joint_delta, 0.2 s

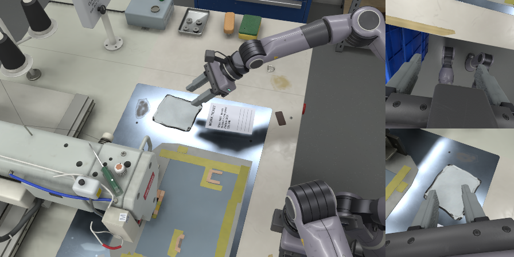R joints 110 28 -119 63 -71 30 -4, 714 -181 88, 71 34 -62, 53 -84 15, 40. L joints 126 40 -96 98 120 -103 60, 398 195 173, 0 0 -100, 0 -100 0, 94. Torso joints 165. Camera 479 442 936, 20 -51 -84, -96 -28 -7

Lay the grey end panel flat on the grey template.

R439459530408530461537500
